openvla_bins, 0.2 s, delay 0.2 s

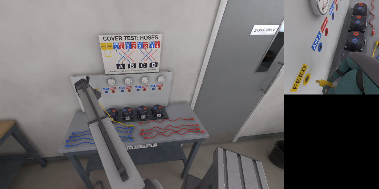R -395 13 1058, -46 26 85, 86 34 37, 0, tips 18 39 121, 16 60 122, 7 32 71, -7 29 65, -17 29 65. Base. Head -64 35. Camera 1696, 0 -82 -58

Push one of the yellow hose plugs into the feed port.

127 123 135 129 127 128 0 128 128 128 128 128 128 128 128 128 128 128 128 128 128 128 128 128 128 128 128
